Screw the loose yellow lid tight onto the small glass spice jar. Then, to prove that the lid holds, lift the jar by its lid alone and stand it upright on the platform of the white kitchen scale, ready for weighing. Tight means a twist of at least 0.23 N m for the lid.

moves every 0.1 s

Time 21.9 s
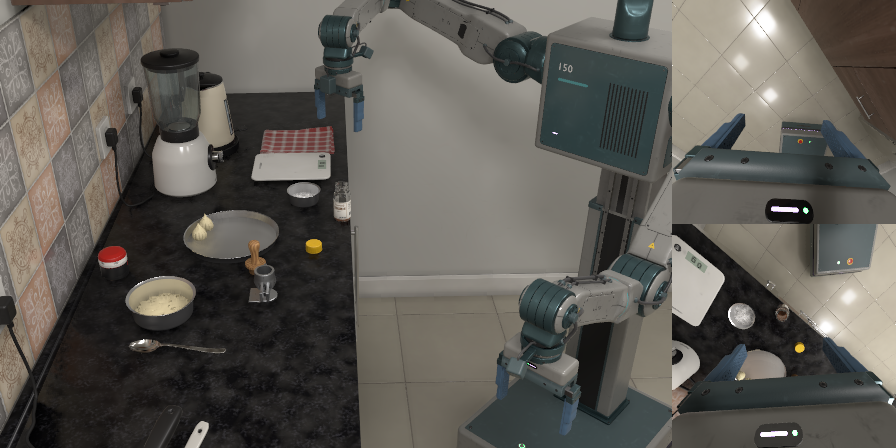C530 R499676673500600500571500430110e535614757 L577731489500600500429500571110e637708549

R502498501 L501499500
R502496501 L501497500
R502491501e500489498 L501491500e499492500
R502484501e500482498 L502484500e499484500
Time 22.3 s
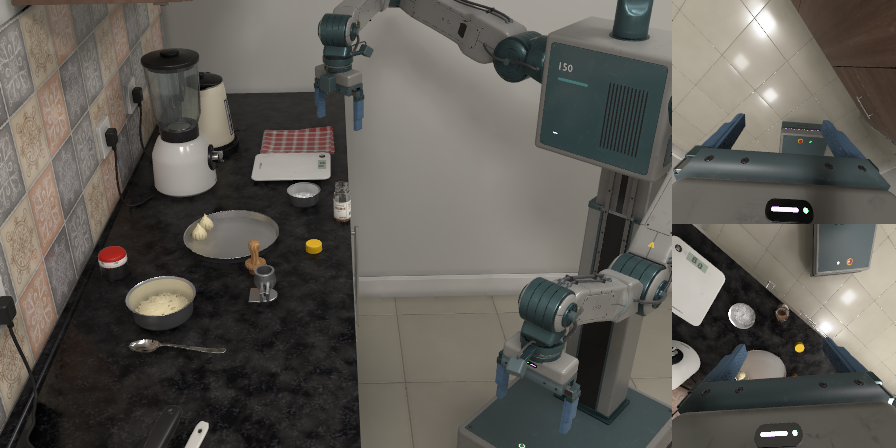C530 R499674673500600500571500430110e535613756 L577730489500600500429500571110e637707549

R502475501e500473498 L502475500e499476499
R502468501e501466498 L502468501e499472499
R502467501e501464497 L502467501e498471499
R502469501e501466498 L501469500e498471499
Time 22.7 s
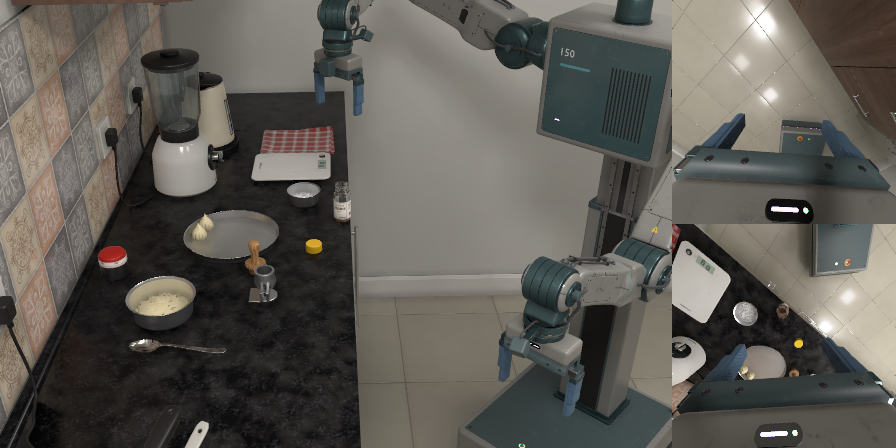C530 R499664673500600500571500430110e535604756 L577720489500600500429500571110e637699549

R502472500e500469498 L501472500e499472499
R502473500e500470498 L501473500e499472499
R502473501e500470498 L501473500e499473500
R503473501e500471498 L502474500e499473500
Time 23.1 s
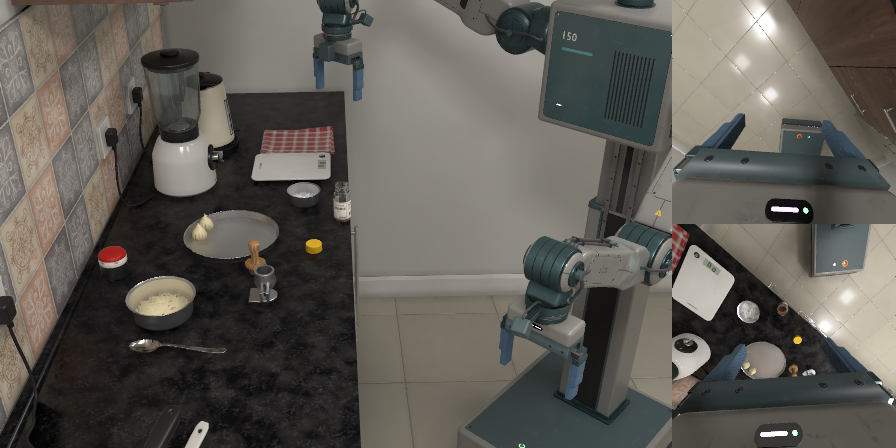C530 R499656673500600500571500430110e535595756 L577711489500600500429500571110e637690549

R503473501e500471498 L502473500e499473500
R503473501e500471498 L502474500e499473500
R502473501e500471498 L502474500e499473500
R502475501e499472498 L501476500e500473500
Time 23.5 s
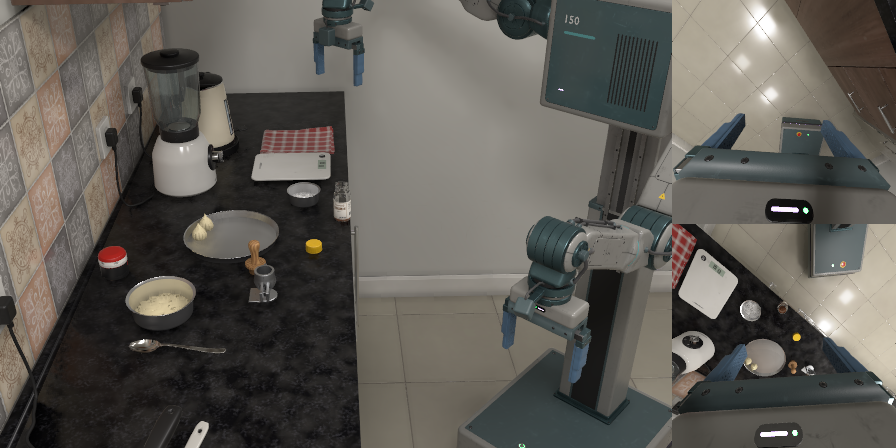C530 R499647673500600500571500430110e535587756 L577702489500600500429500571110e637681549

R502480501e498477499 L501480500e500475501
R502487501 L501487500e500483501
Le500491500
hold
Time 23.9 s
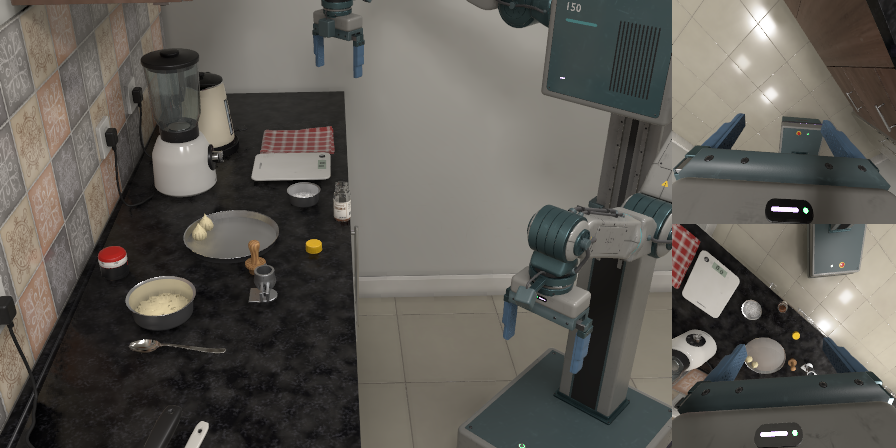C530 R499643673500600500571500430110e535582757 L577699489500600500429500571110e637675549

hold
L502498500
R503498500
R505499497498501499500
R508501492496502497500
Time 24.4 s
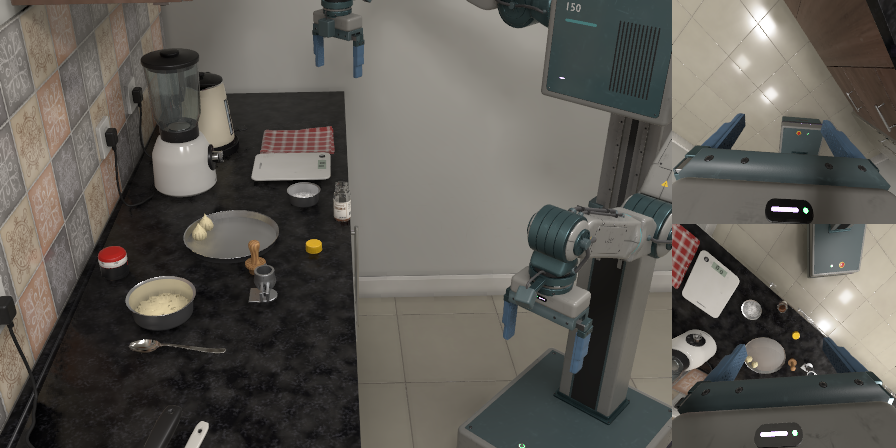C530 R499643673501600500571499429110e535582756 L577698489500600500429500571110e637675549

R512503487493503495500
R516504481490505492500
R521504474487506490500
R525503468484509487500
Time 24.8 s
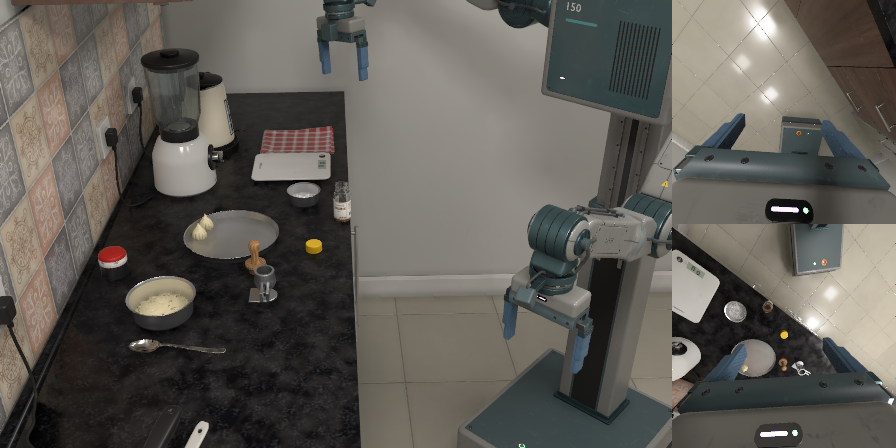C530 R503645667508599489567486427110e534582756 L577698489500600500429500571110e637675549

R528501462482511485500
R530498457480514482500
R530494454478518479500
R529489450477521476500
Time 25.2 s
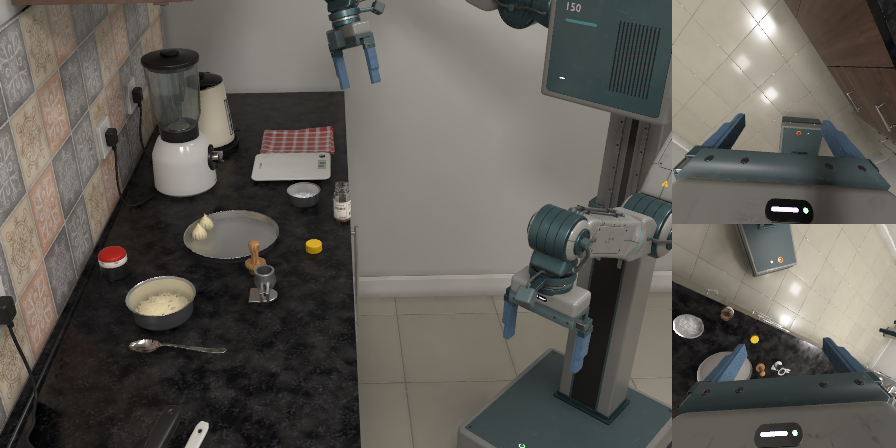C530 R512645653523591466550459424110e533583755 L577698489500600500429500571110e637675549

R525484449476525472500
R519480448477529469500
R511476449477533467500
R501474451479537464500
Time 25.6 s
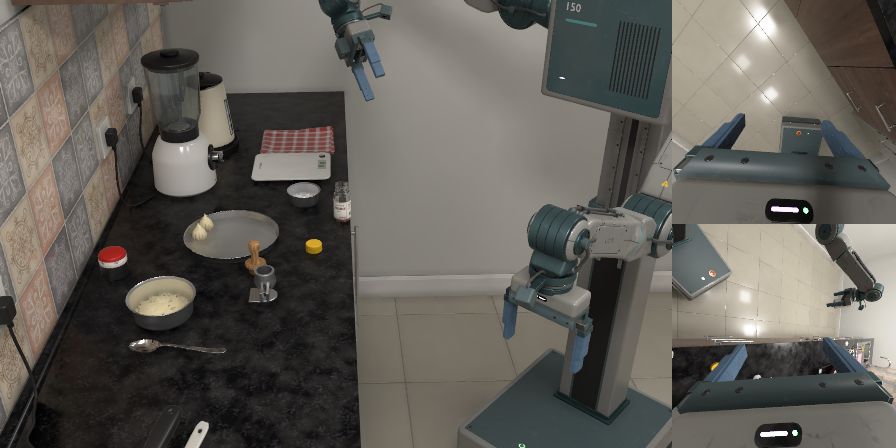C530 R518640635534567434507429430110e532586755 L577698489500600500429500571110e637675549

R489474456481540461500
R476478462483544459500
R464486471487547457500
R455498481490549455500
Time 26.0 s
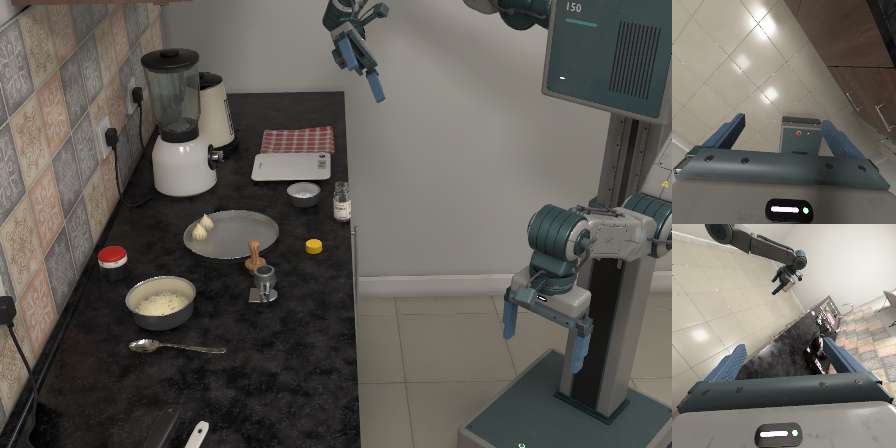C530 R512633621519538410444428458110e530588754 L577698489500600500429500571110e637675549

R448511493493551453500
R446527505497553451500
R447543518501554450500e496509498
R454558531506554450500e497508498
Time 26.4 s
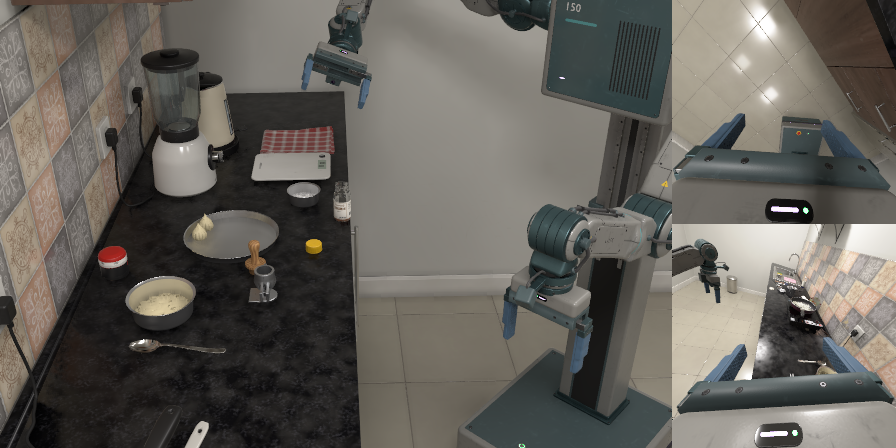C530 R493640620482532407404472509110e529592753 L577698489500600500429500571110e637675549

R465571544510554450500e497510499
R478580555514553451500e498512502
R490581565517551455500e500516503
R497574570518547462500e502522506
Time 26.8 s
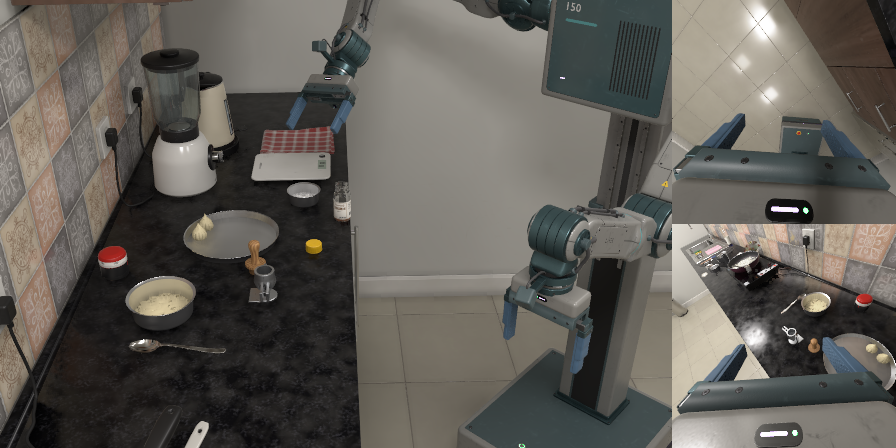C530 R483665636458561433425518564110e529598754 L577699489500600500429500571110e637675549

R500562571519541470500e505529509
R501551569519535477500e507535511
R503542563519528481500e510542512
R507536556519520484500e512548511
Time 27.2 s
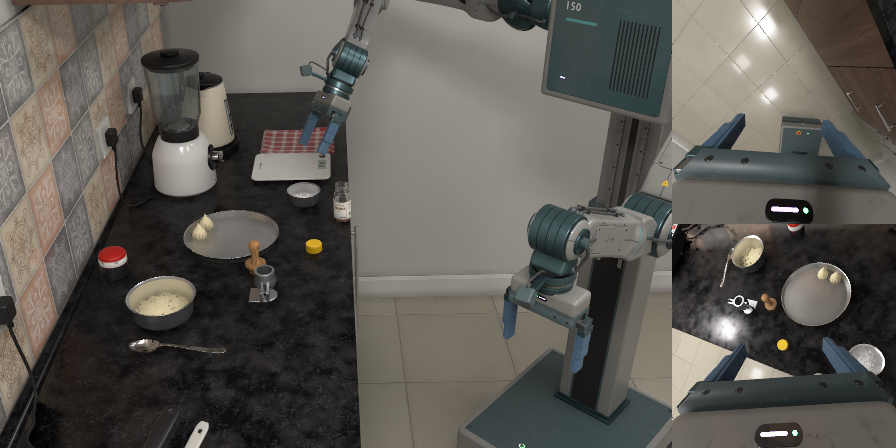C530 R482685658458584467466519592110e531610758 L577698489500600500429500571110e637675549

R512532547519511485500
R517528538517504486500
R520525529515499486500
R522522522512496486500
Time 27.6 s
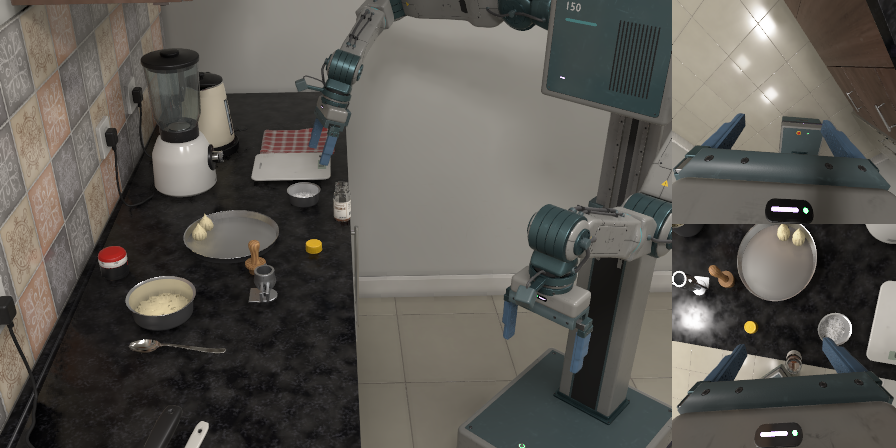C530 R486695671471595488476505597110e535626761 L577698489500600500429500571110e637675549

R523519515510494486500
R523516511508493486500
R522513507507492487500
R520511505505493488500
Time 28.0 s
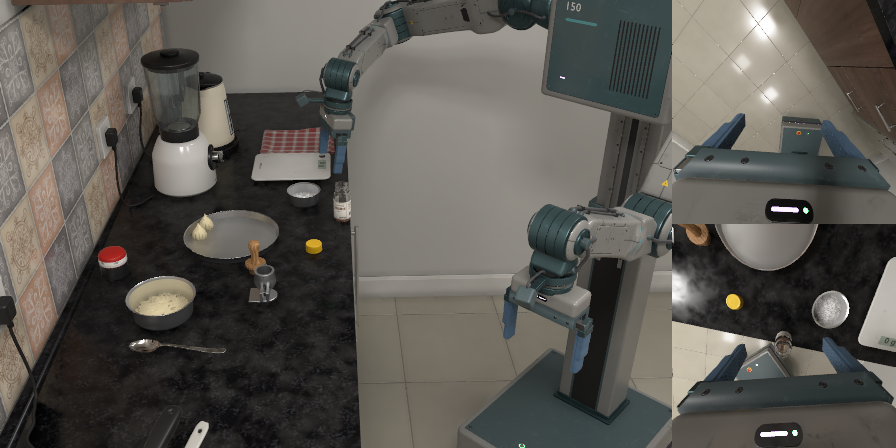C530 R493702675488599496469500595110e539641759 L577698489500600500429500571110e637675549

R518509502504493490500
R515506501503494492500
R512504501502496494500
R509501501501497496500
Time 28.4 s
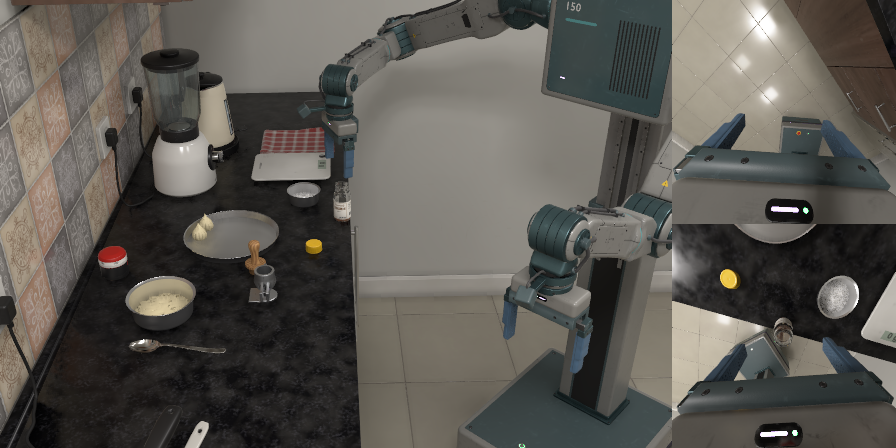C530 R498705675498600500462500593110e541650756 L577698489500600500429500571110e637675549

hold
hold
hold
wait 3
R503498501
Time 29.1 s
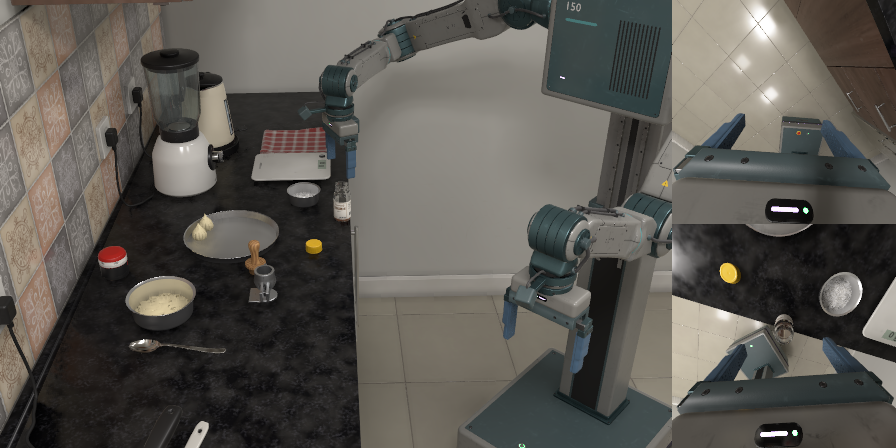C530 R499705675500600500461500592110e541650756 L577698489500600500429500571110e637675549

R503497501
hold
hold
hold
R502503501500500500460
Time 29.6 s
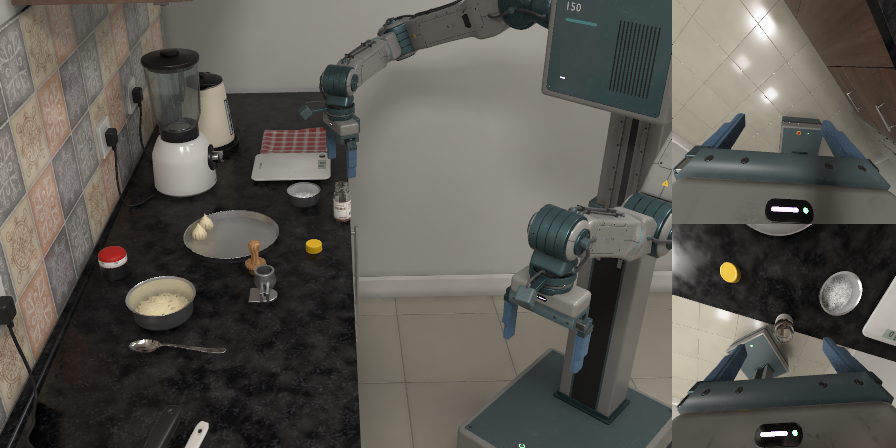C530 R499705676500600500461500592110e541649757 L577698489500600500429500571110e637675549

R502508501500500500460
R502516501500500500460
R503521501
R503525500500500501460
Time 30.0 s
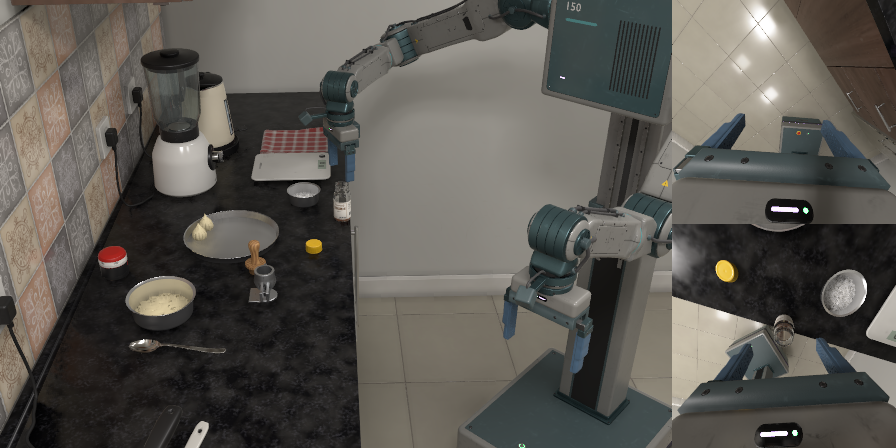C530 R500710676501600500461500592081e543654756 L577698489500600500429500571110e637675549

R503525500500500501477
R502523500
R502518501
R501512501
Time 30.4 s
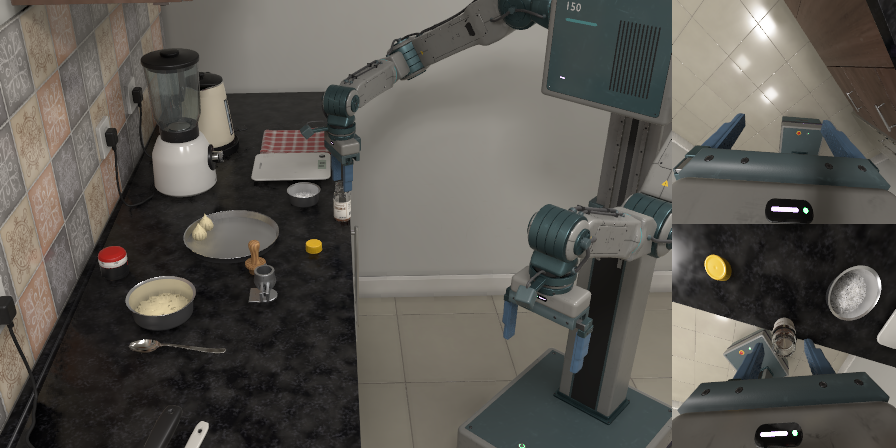C530 R500718676500600500461500592058e547663753 L577698489500600500429500571110e637675549

R501507501
R501503500
hold
hold
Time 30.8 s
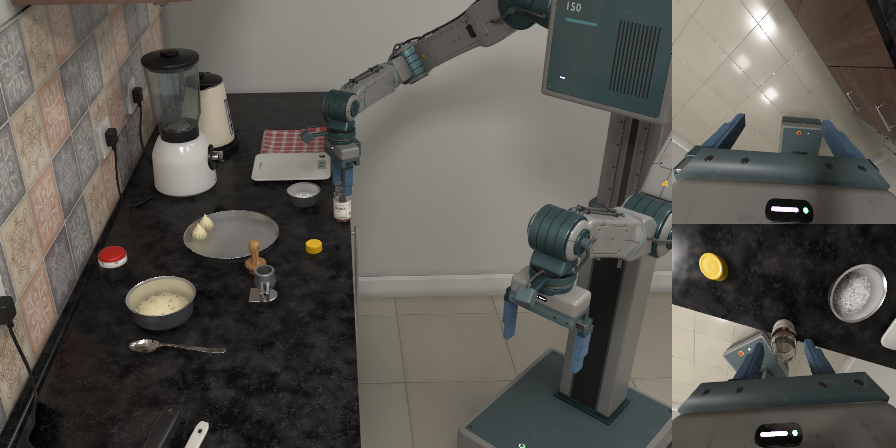C530 R500720676500600500461500592058e548665753 L577698489500600500429500571110e637675549

R502498500500500500460
R502498500500500500460
R502498501500500500460
hold
hold
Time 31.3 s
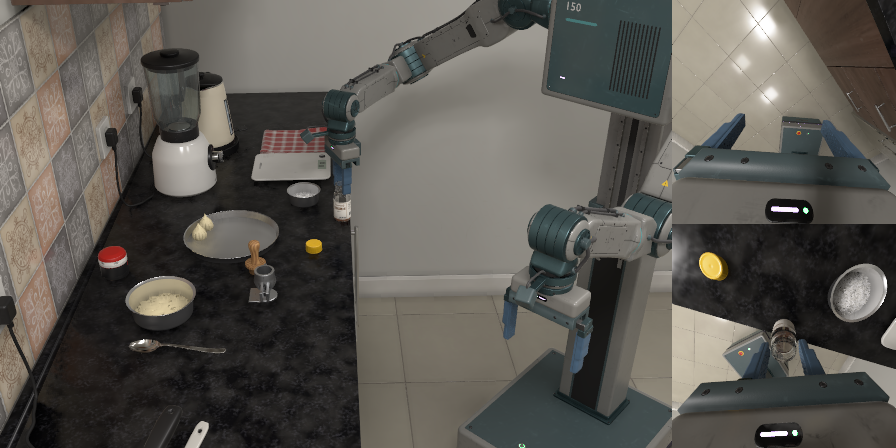C530 R500720676500600500461500592041e548664753 L577698489500600500429500571110e637675549

R501499500500500500460
hold
hold
hold
R501500500
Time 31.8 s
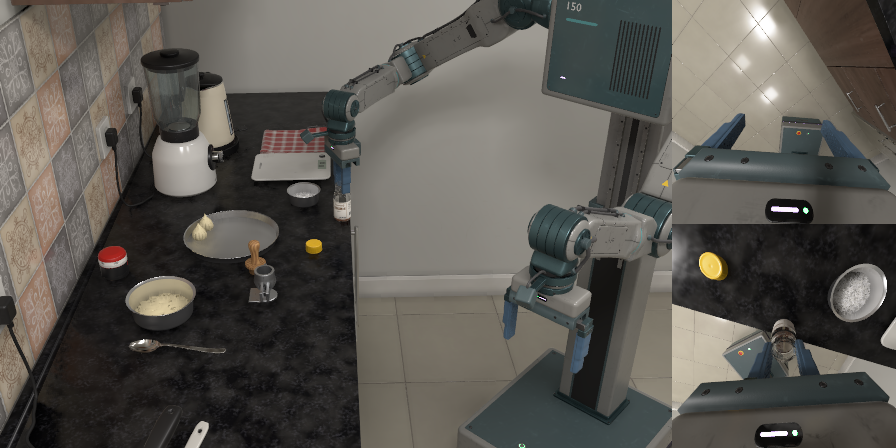C530 R500720676500600500461500592032e548665752 L577698489500600500429500571110e637675549

hold
R501501500
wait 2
R501496500
R501491498500499500500 L500499501500500500470
R502480496500497500500 L498501502501503502500
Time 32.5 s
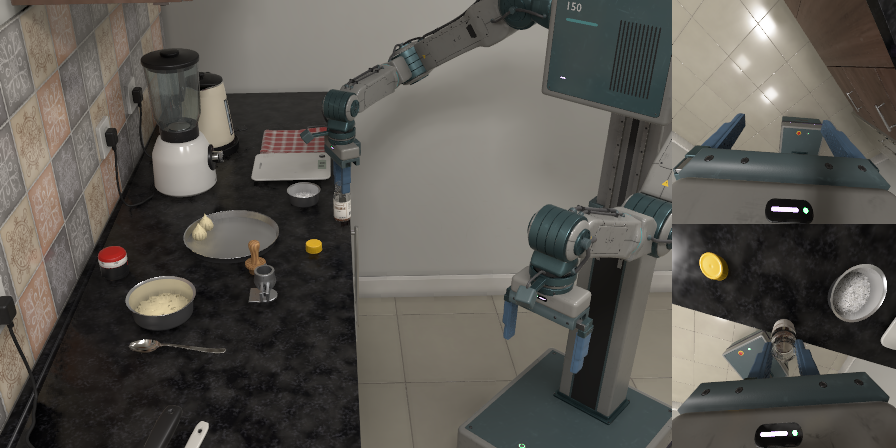C530 R500720676500600500461500592032e548665752 L577698489500600500429500571110e637675549

R503470492500495500500 L496504505502506504500
R505463485500494500500 L491510509504511507500
R506462475500493500500 L485515515505516510500
R507468462500494500500 L478520521507521513500
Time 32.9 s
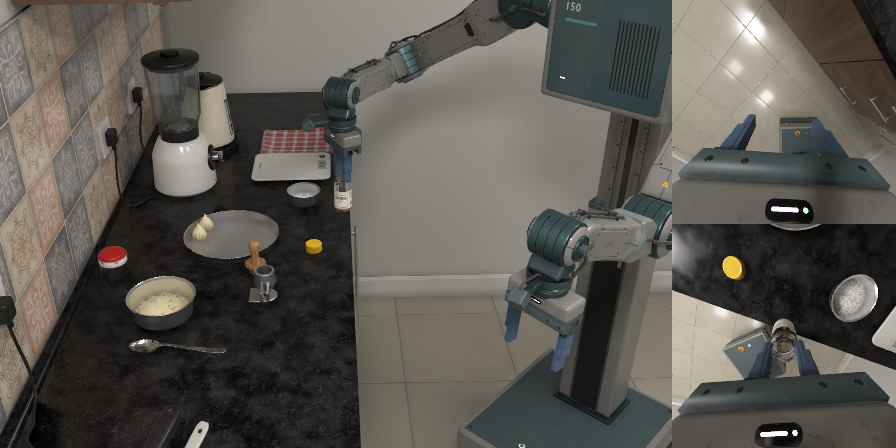C530 R501709671500600500455500589032e545664750 L574701492494600504437493578080e638676550

R507476451499495501500 L473522525508525516500
R509485440495496502500 L471523528508526518500
R510491433491497503500 L470522530508526520500
R511495430488498503500 L471519532507525521500
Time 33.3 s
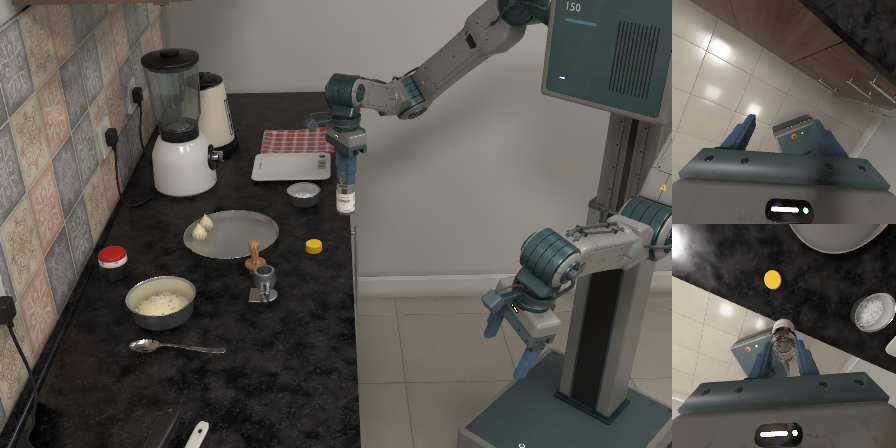C530 R502704653499600496451503587032e547683727 L564709501478596518466476591080e639679553

R511496429487498504500 L472516534507524523500
R511497430488498504500 L472514535507523524500
R510497430489498505500 L472512535506522526500
R510497430492498505500 L472510535505520527500
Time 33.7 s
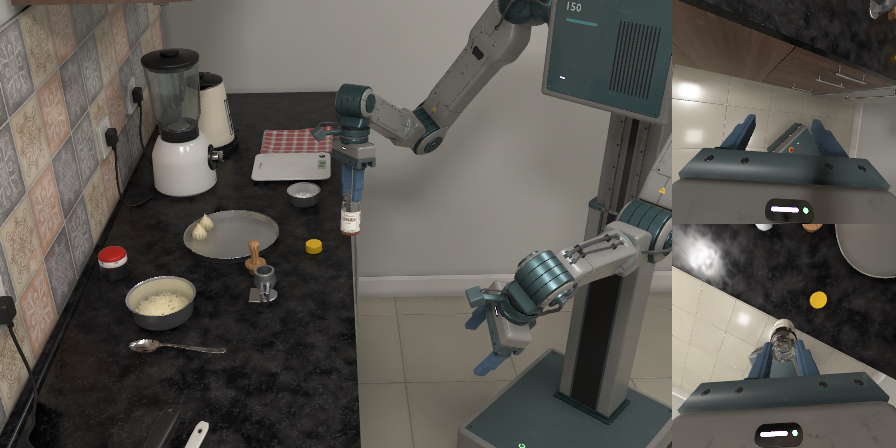C530 R505703629495598482448513585032e553696703 L554715513461586534500463593080e640683556

R510497430495498506500 L473508535505518528500
R510497431499498507500 L474504534505516529500
R510497432501499507500 L476502533504514530500
R511498433503501505500 L477499530503511532500
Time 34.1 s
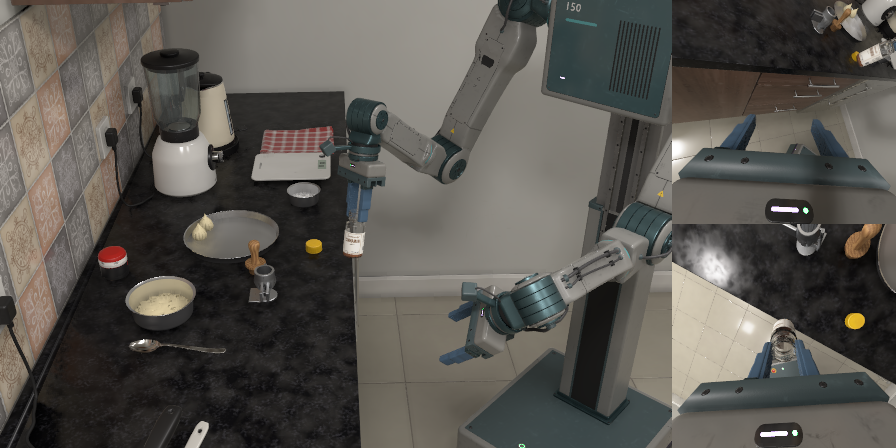C530 R507703606488597479446512583032e564701673 L544717524444567548531463588080e641686560

R512498434505502501500 L478497529503509533500
R512498434506502498500 L479495526502505533500
R512498435507501496500 L480494523502502534500
R512498435509499494500 L481494519501498534500
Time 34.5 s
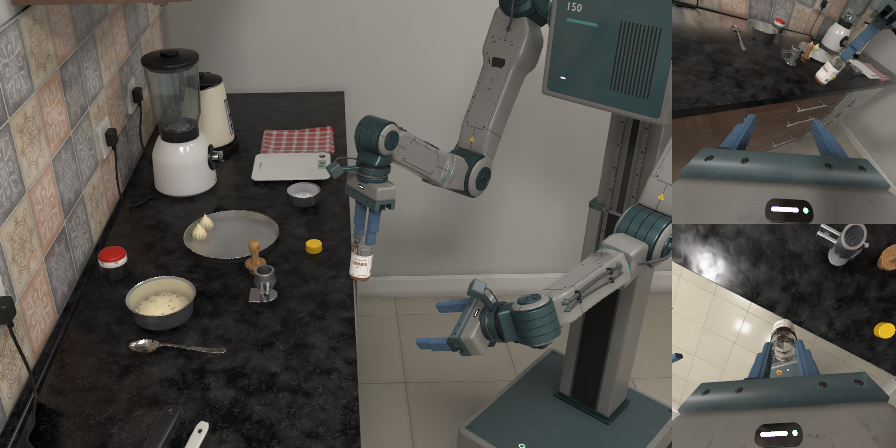C530 R511703583489598486448506585032e572695646 L537717533427541555549476584080e644690565

R513498436510497493500 L482493515500495533500
R513497436510494493500 L480495511500492530500
R513497437509493493500 L478496508500490526500
R511497441506494495500 L474498508500490520500
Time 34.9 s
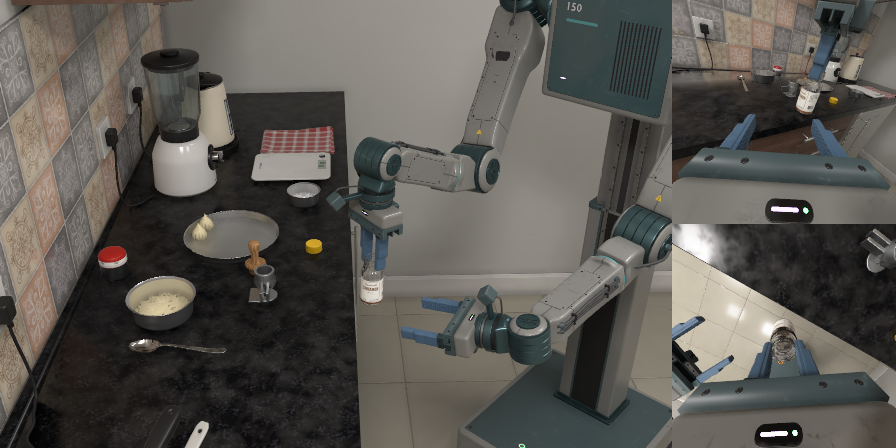C530 R514704561498600497443501582032e571682626 L530715537414511549549494587080e644693570

R509498448503496497500 L470499510500491514500
R507498460 L467499513499494508500
R505498473499498500500 L466499516
R503498487 L469497518
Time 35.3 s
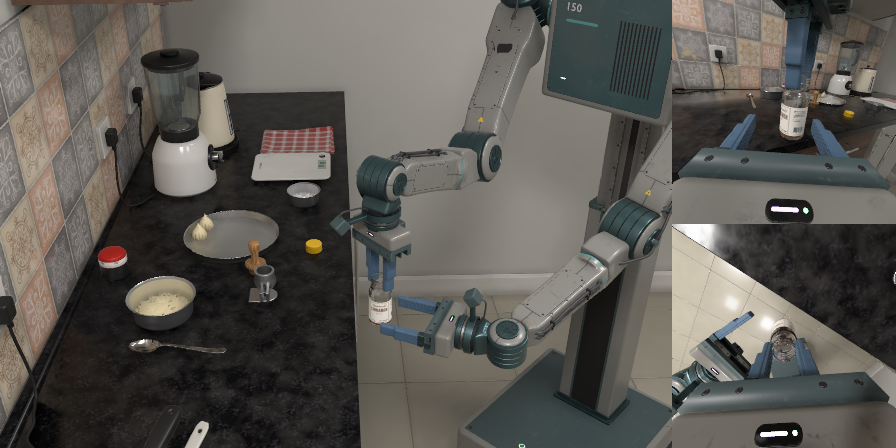C530 R517703545500600501440500580032e569670616 L519716541409500542542500591080e638689572

R501498495 L473497517
R501498500500500500500 L480497514
L487498510
R501498501
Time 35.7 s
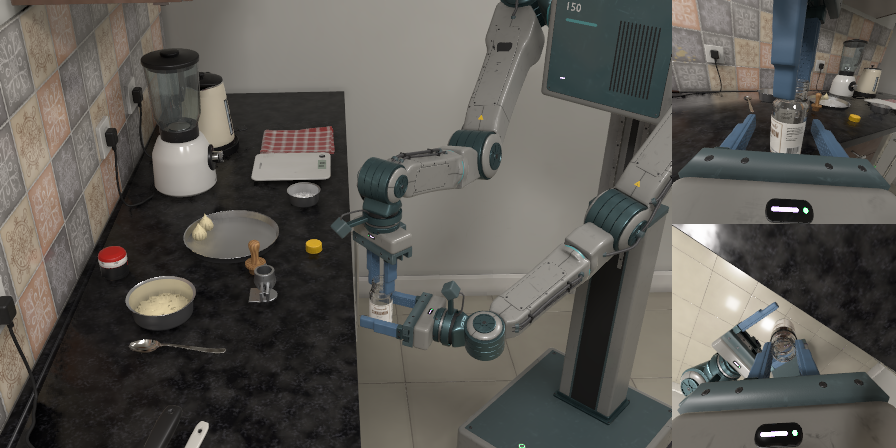C530 R517703544500600500440500580032e569669616 L511715545409500542542500591080e631685572

L499498503
hold
hold
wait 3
R500498501 L502497502
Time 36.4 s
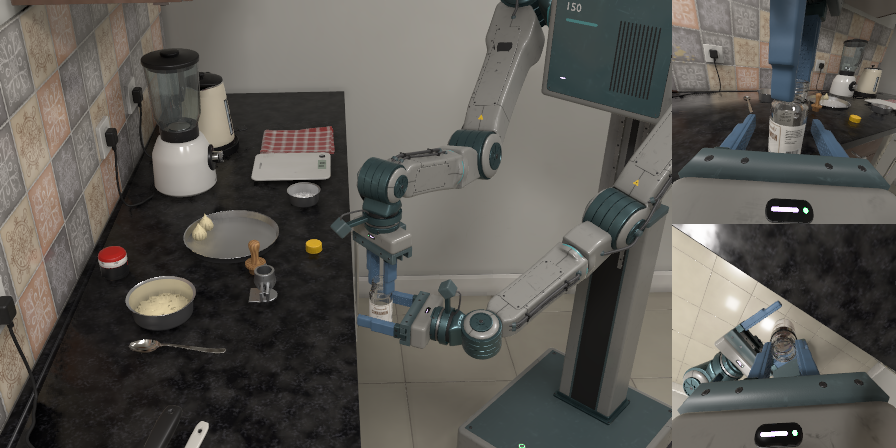C530 R517703544500600500440500580032e569669616 L510715546409500542542500591080e631684572

L503496502
hold
hold
hold
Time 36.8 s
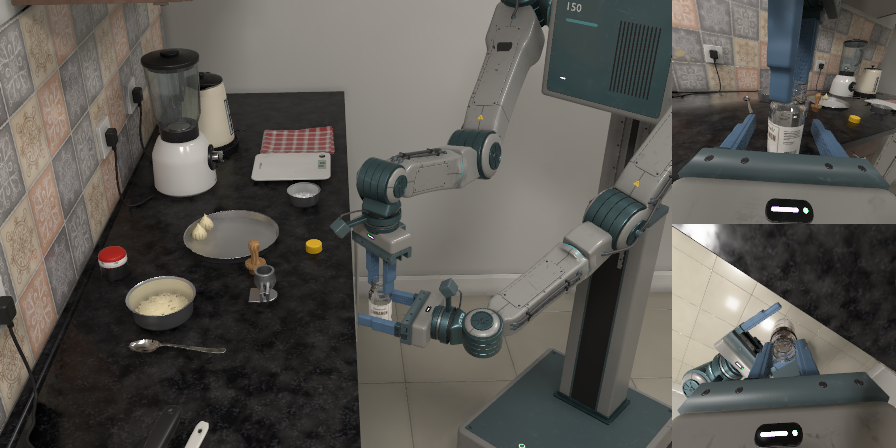C530 R516703544500600500440500580032e569669616 L511715546409500542542500591080e631685573

L501498501500500500472
hold
L502498502
hold
hold
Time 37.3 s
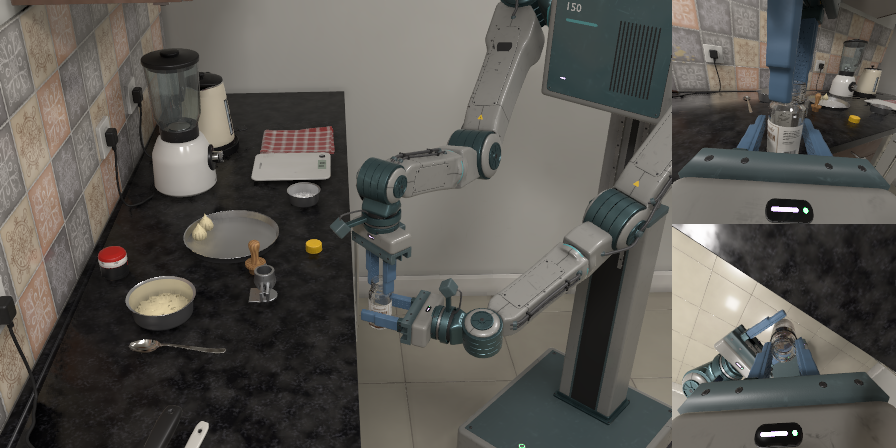C530 R516703544500600500440500580032e569669616 L511715546409500542542500591052e632685573

hold
L501498501500500500460
L501498501500500500460
L501498501500500500490
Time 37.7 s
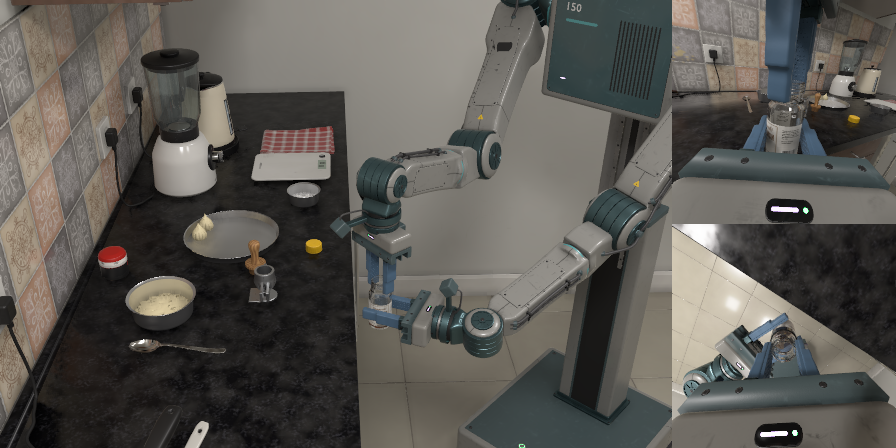C530 R516703544500600500440500580032e569669616 L511715546409500542542500591041e632686573

L501498501500500500490
L501498501500500500490
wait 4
R501499502500500500520
hold
hold
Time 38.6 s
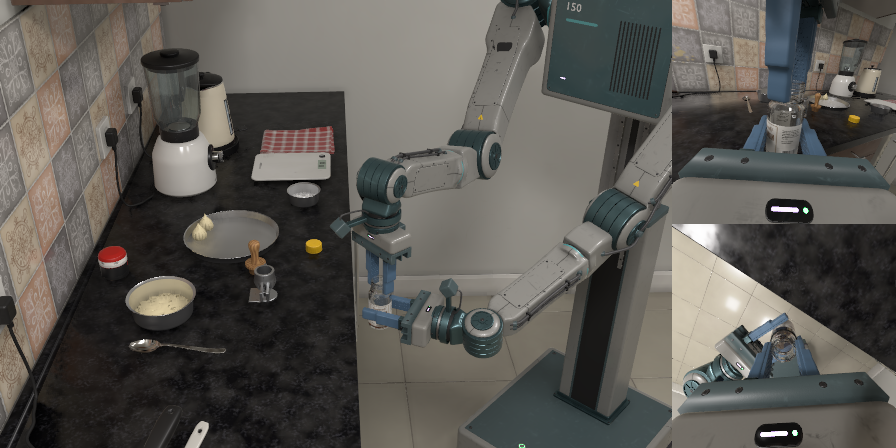C530 R516704544500600500440500580032e569669616 L511715546409500542542500591041e632685573

hold
hold
R501498501
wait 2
R502495501
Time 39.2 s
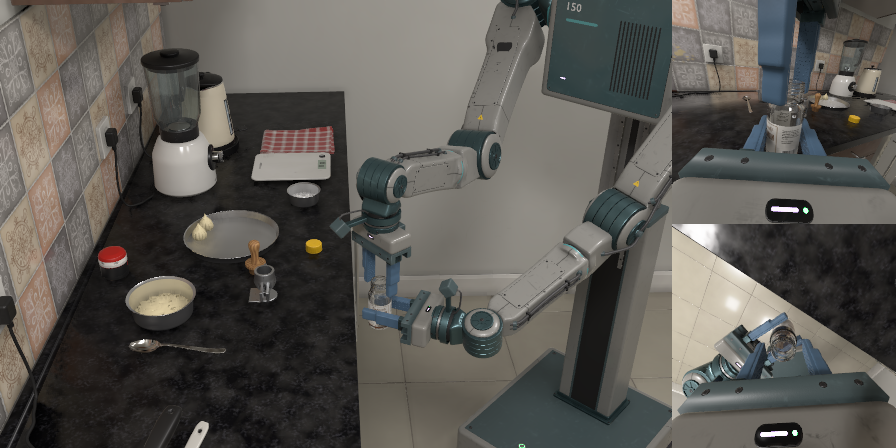C530 R516703544500600500440500580052e569669616 L511715546409500542542500591041e631685573

R501491502
R500484505
R498478510
R493477522499501501500
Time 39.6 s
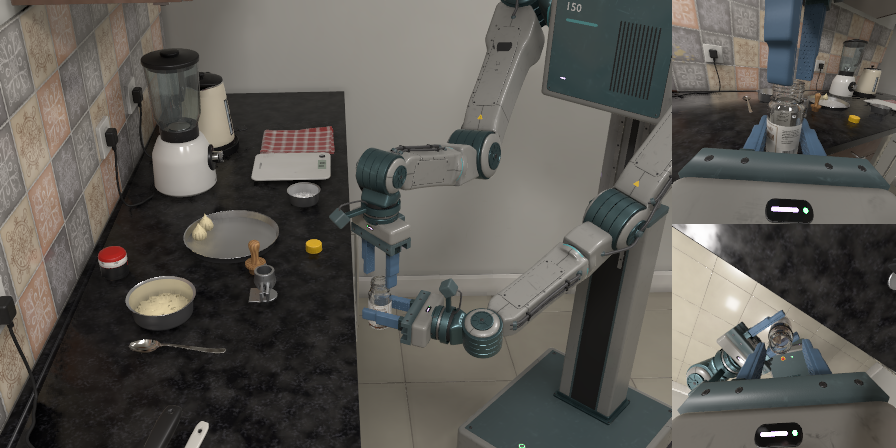C530 R516698546500600500440500580052e569669616 L511715546409500542542500591041e631685573

R487481535497503503513
R480491551494505505500
R476501562492507507500
R474512569493507506500
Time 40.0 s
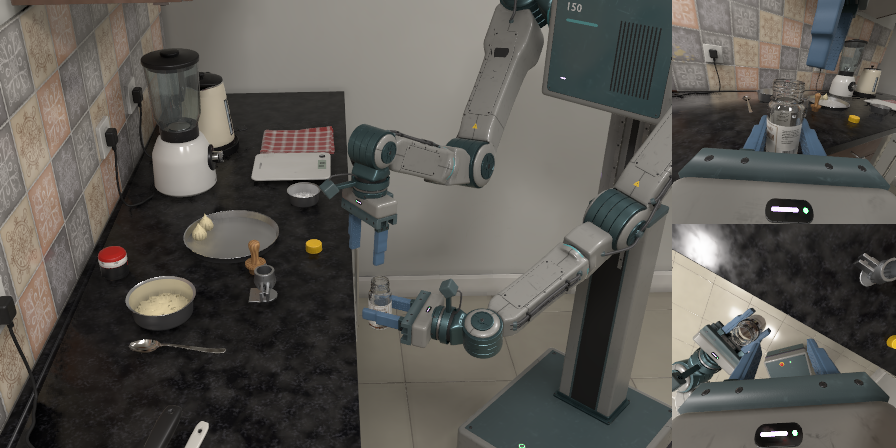C530 R509696562494600493445502583065e568678625 L511715546409500542542500591041e631685573

R474520571495506505500
R474525571498506502500
R475528571500507499500
R476529571501507497500
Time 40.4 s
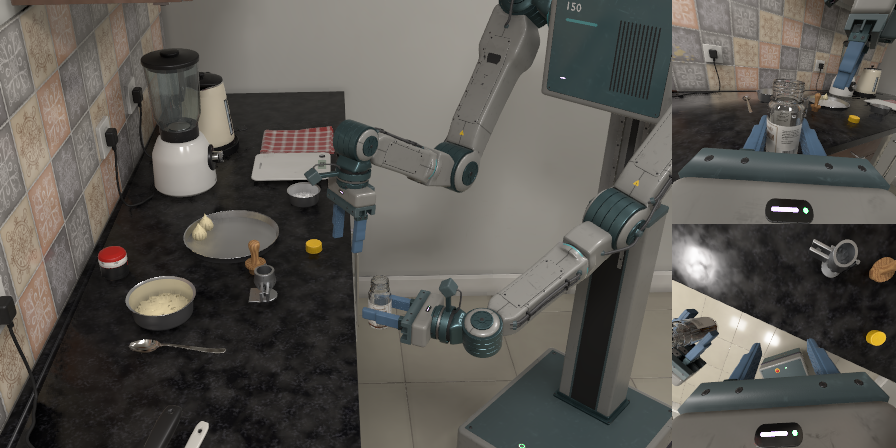C530 R500705586491599491451504587065e563691645 L511715546409500542542500591041e631685573

R477529572502507496500
R477528571504507495500
R478526569505506494500 L502497501
R480525564506505495500
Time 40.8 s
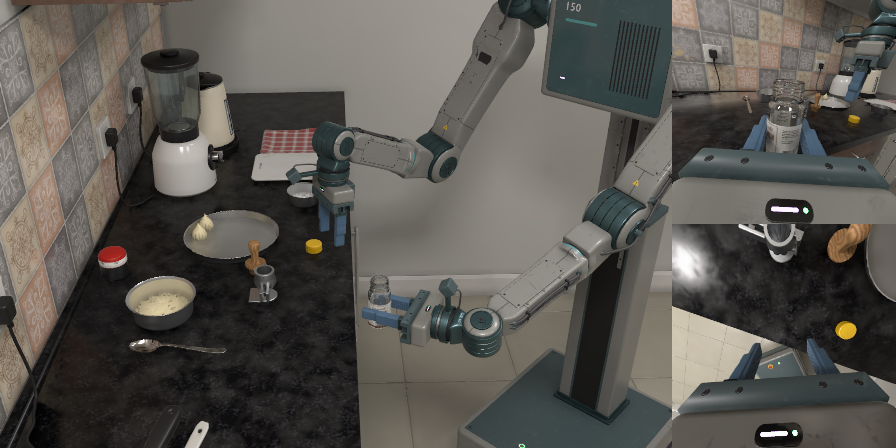C530 R493714607496600494457503590065e556695668 L511715547409500542542500591041e631685573

R481524560506504496500
R483522556504503497500
R483520552
R485518548
